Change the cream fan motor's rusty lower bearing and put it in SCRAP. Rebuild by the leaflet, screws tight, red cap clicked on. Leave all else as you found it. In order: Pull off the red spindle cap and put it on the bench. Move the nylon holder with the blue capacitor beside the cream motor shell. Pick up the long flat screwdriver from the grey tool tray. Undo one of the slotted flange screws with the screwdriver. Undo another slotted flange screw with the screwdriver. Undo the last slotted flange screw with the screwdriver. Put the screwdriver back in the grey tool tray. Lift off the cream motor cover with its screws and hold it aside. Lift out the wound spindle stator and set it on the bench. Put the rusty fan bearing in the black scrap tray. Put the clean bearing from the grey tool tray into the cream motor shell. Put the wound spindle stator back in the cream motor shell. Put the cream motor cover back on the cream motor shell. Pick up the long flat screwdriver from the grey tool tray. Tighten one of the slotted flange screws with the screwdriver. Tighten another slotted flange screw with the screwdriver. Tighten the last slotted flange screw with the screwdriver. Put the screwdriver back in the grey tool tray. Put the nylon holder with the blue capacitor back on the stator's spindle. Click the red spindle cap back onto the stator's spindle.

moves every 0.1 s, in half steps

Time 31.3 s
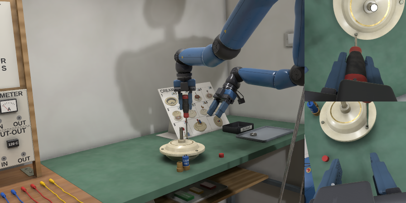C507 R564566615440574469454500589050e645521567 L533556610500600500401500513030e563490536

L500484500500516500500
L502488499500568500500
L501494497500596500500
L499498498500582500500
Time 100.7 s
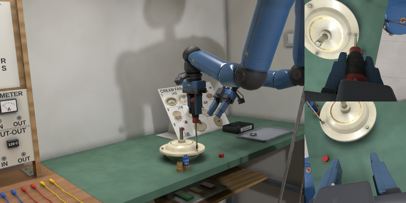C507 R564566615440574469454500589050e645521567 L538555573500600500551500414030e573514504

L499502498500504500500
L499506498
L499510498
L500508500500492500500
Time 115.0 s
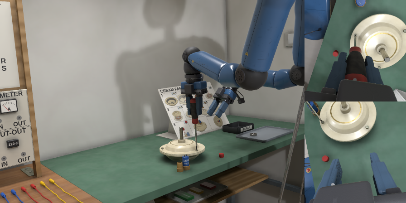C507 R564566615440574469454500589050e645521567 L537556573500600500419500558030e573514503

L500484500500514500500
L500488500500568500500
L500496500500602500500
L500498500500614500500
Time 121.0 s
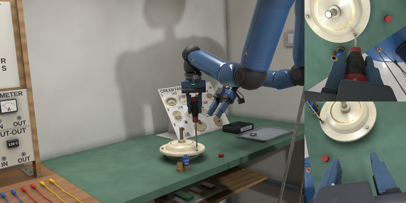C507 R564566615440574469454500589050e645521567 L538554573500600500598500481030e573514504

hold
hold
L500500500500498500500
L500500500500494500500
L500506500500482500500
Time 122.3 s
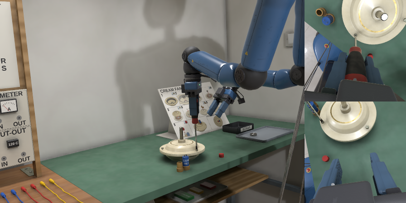C507 R564566615440574469454500589050e645521567 L537556573500600500535500594030e573514504

L501504497500380500500
L502504499500382500500
L502504499500382500500
L502502499500382500500
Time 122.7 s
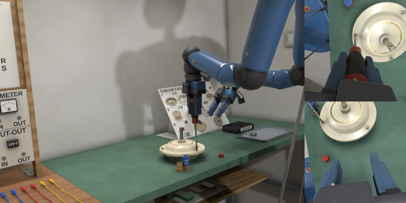C507 R564566615440574469454500589050e645521567 L537556573500600500439500579030e573514504

L502498499500392500500
L500492500500448500500
L500484500500514500500
L500486500500568500500
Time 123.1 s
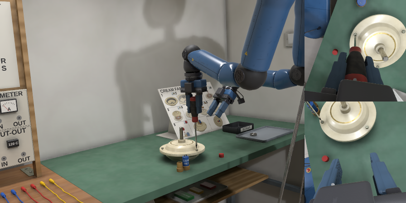C507 R564566615440574469454500589050e645521567 L537554573500600500424500565030e573514504

L500494500500602500500
L500498500500614500500
L500500500500616500500
L500500500500616500500
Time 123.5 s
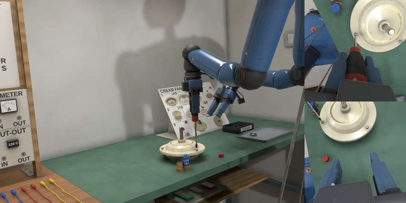C507 R564566615440574469454500589050e645521567 L537554573500600500489500599030e573514504

L500500500500616500500
L500500500500618500500
L501500502500618500500
L501500502500616500500
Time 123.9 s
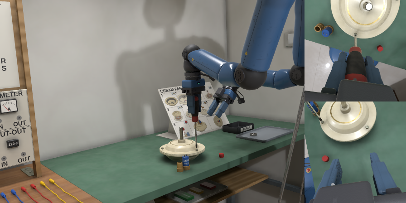C507 R564566615440574469454500589050e645521567 L537554573500600500578500563030e573514504

L501500502500616500500
L500502500500618500500
L500502500500618500500
L502502499500616500500
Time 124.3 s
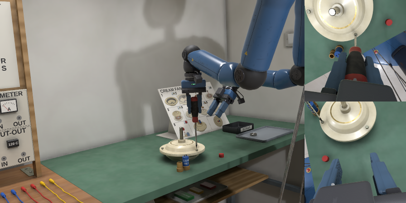C507 R564566615440574469454500589050e645521567 L537554573500600500598500479030e573514504

L502500499500608500500
L502500499500568500500
hold
L500500500500504500500
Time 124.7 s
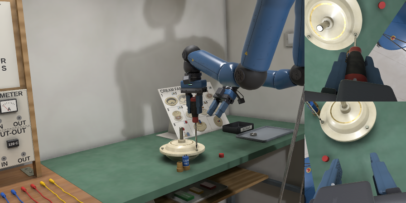C507 R564566615440574469454500589050e645521567 L538555573500600500581500442030e573514504

hold
L500498500
L500498500500498500500
L500504500500486500500
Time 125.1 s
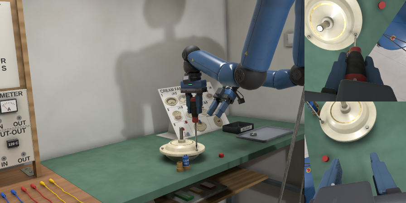C507 R564566615440574469454500589050e645521567 L538555573500600500582500443030e573514504

L500510500500466500500
L500508500500432500500
L500502500500400500500
L500502500500384500500
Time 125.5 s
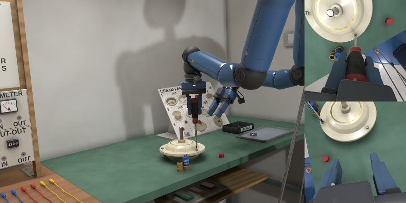C507 R564566615440574469454500589050e645521567 L537556573500600500600500498030e573514504

L499502498500382500500
L499502498500382500500
L499502498500382500500
L499502498500380500500
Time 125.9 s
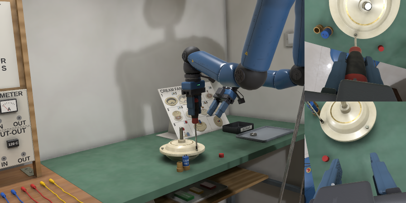C507 R564566615440574469454500589050e645521567 L537556573500600500564500577030e573514504

L499502498500380500500
L499504498500382500500
L501504497500388500500
L502504499500414500500
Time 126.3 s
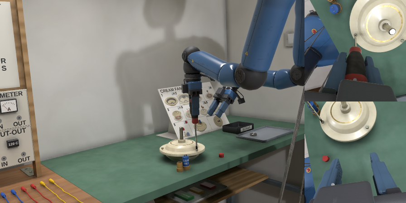C507 R564566615440574469454500589050e645521567 L537556573500600500485500599030e573514504

L500504500500444500500
L500504500500458500500
L500504500500460500500
L502504499500460500500
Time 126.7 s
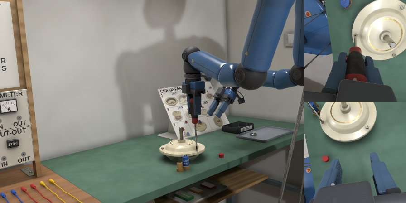C507 R564566615440574469454500589050e645521567 L537556573500600500453500588030e573514504

L501504497500454500500
L501504497500428500500
L502504499500398500500
L502502499500384500500
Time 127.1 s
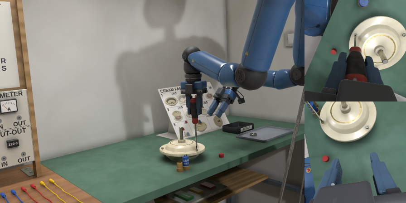C507 R564566615440574469454500589050e645521567 L537556573500600500411500545030e573514504

L502498499500394500500
L500490500500448500500
L500484500500514500500
L500488500500568500500
